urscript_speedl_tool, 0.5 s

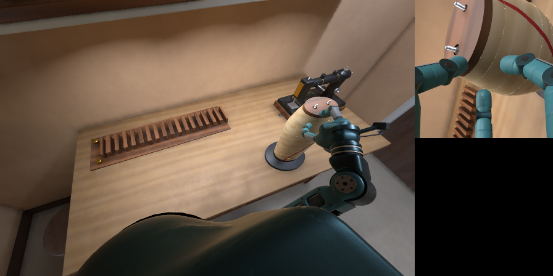R 365 410 358, 19 49 85, -7 87 -48, 40, tips 0 -28 152, 25 14 152, -25 14 152. Base. Head -36 54. Camera 746, 0 81 59, 100 0 0

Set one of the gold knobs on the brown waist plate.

speedl(in_tool([-0.154, 0.000, -0.046, 0.21, 0.56, -1.00]), a=5)
rq_move(184)
set_thumb([0.000, -0.003, 0.000])
set_index([0.000, 0.000, 0.000])
set_middle([0.000, 0.000, 0.000])
set_base([0.000, 0.000, 0.000])
set_head([0.00, 0.00])
